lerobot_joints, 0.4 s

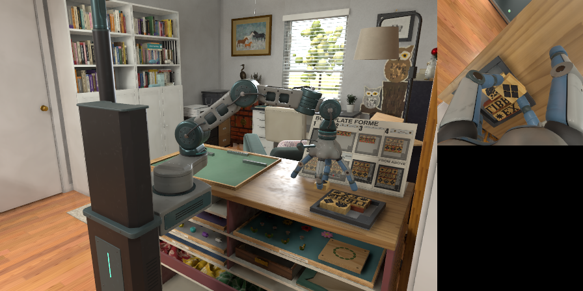R joints -15 87 45 61 0 74 -75, 372 -426 95, 0 1 -100, 100 6 0, 46, tips 0 -31 157, 105 0 152, 0 33 157, -105 0 152. Torso joints 593. Base. Camera -655 -725 500, 78 57 -26, 59 -81 -1
{"j1.pos": -14.8, "j2.pos": 86.9, "j3.pos": 45.1, "j4.pos": 61.4, "j5.pos": -0.3, "j6.pos": 74.2, "j7.pos": -75.2, "grip.pos": 28, "thumb_x.pos": 0.0, "thumb_y.pos": -31.4, "thumb_z.pos": 157.4, "index_x.pos": 105.2, "index_y.pos": 0.0, "index_z.pos": 151.6, "middle_x.pos": 0.0, "middle_y.pos": 33.2, "middle_z.pos": 157.5, "ring_x.pos": -104.6, "ring_y.pos": 0.0, "ring_z.pos": 151.9, "t1.pos": 592.5, "forward.pos": 0.0, "left.pos": 0.0, "turn_left.pos": 0.0}

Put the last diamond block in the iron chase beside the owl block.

{"j1.pos": 6.0, "j2.pos": 69.9, "j3.pos": 57.0, "j4.pos": 45.8, "j5.pos": -0.2, "j6.pos": 77.0, "j7.pos": -72.2, "grip.pos": 19, "thumb_x.pos": 0.0, "thumb_y.pos": -26.1, "thumb_z.pos": 155.8, "index_x.pos": 104.9, "index_y.pos": 0.0, "index_z.pos": 151.8, "middle_x.pos": 0.0, "middle_y.pos": 24.5, "middle_z.pos": 154.9, "ring_x.pos": -104.3, "ring_y.pos": 0.0, "ring_z.pos": 152.1, "t1.pos": 594.0, "forward.pos": 0.0, "left.pos": 0.0, "turn_left.pos": 0.0}
